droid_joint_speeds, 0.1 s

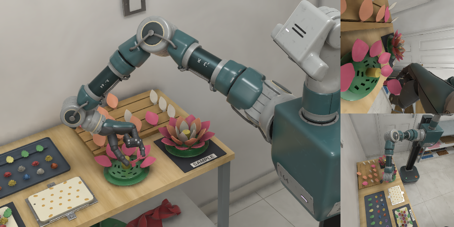R joints -52 124 5 77 -37 103 -42, 338 -429 93, -20 62 -76, -96 -27 3, 27, tips 15 18 124, 15 75 126, 6 45 64, -10 42 57, -22 41 52. Torso joints 663. Base. Camera 659 681 1035, -30 -76 -57, -91 40 -5

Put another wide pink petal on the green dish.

[-0.22, 0.02, 0.08, -0.07, 0.02, -0.10, -0.04, 0.88, 0.000, 0.000, 0.000, 0.000, 0.000, 0.000, 0.000, 0.000, 0.000, 0.000, 0.000, 0.000, 0.000, 0.000, 0.000, 0.000, 0.000, 0.000, 0.00]
